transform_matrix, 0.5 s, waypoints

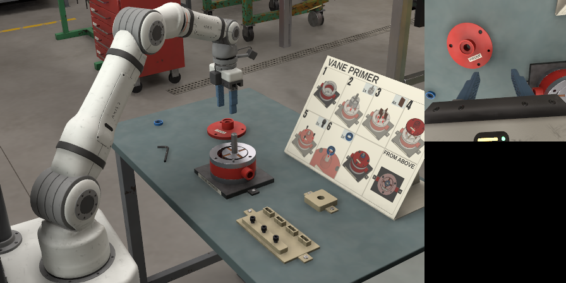R 621 319 969, -1 -1 -100, 5 -100 1, 58. Camera -119 -1048 1632, 40 80 -45, 88 -47 -4
matrix: 0.999 0.052 -0.009 0.621 0.051 -0.999 -0.009 0.319 -0.010 0.008 -1.000 0.969; gripper: 0.058

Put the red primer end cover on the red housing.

matrix: 0.998 0.060 -0.001 0.658 0.060 -0.998 -0.008 0.385 -0.002 0.008 -1.000 0.915
